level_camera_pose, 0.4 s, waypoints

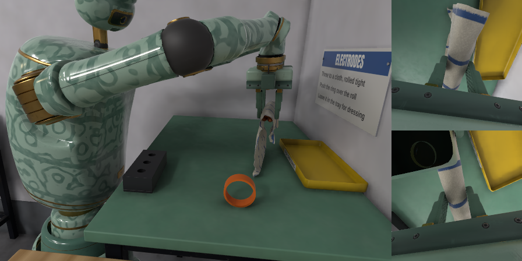R 200 159 678, 10 99 8, 94 -7 -33, 34. L 232 159 766, 4 99 -11, 94 -7 -33, 34. Base. Camera 1184, 1 30 95, 100 -3 0
R550540420510599508594493467034 L558540441504599489594493467034 B500500500

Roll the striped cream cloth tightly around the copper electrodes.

R539549424510599508594494467024 L547549445503599489594494467024
